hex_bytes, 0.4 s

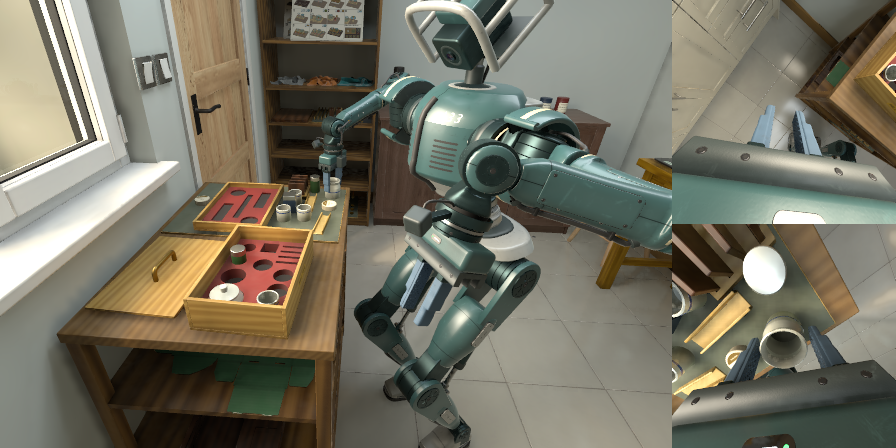R -5 524 1231, 0 100 0, 52 0 86, 66. L 115 347 388, -32 94 -13, -37 1 93, 26. Base. Camera 578, 1 49 87, 100 -1 0

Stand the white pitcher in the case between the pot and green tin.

8078007FF80080080094C800800800800800800C29800800800
